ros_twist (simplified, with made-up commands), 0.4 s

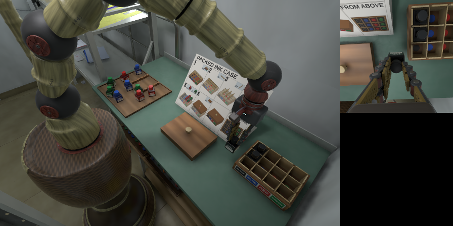R 602 -252 161, -1 1 -100, 33 -94 -1, 25. Base. Camera 231 -543 715, 23 66 -72, 94 -35 -2

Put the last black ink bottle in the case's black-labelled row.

twist: {linear: {x: 0.077, y: -0.145, z: -0.007}, angular: {x: 0.01, y: -0.01, z: 0.02}}
gripper: {position: 0.015}
cmd_vel: {linear: {x: 0.000, y: 0.000}, angular: {z: 0.000}}
